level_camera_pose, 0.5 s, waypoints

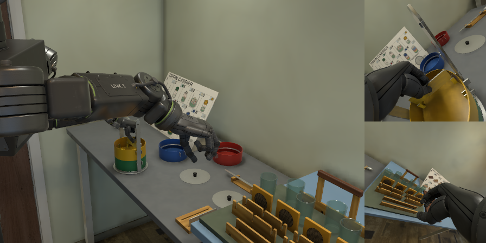R 48 399 776, 20 98 4, 96 -21 20, 19, tips 13 24 105, 20 55 106, 6 55 106, -8 33 56, -18 33 50. L -190 703 1499, 14 99 7, -80 16 -58, 0, tips 13 -34 104, 19 -44 106, 6 -44 105, -9 -35 47, -18 -35 43. Base. Camera 820, 1 38 93, 100 -2 0
R512600444520598504596479520019t500500500i500500500m500500500r500500500l500500500 L453676625514599507420516442000t500500500i500500500m500500500r500500500l500500500 B500500500

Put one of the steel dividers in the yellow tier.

R512600444520598504596479520018 L452678625t503479490i498511495m498510494
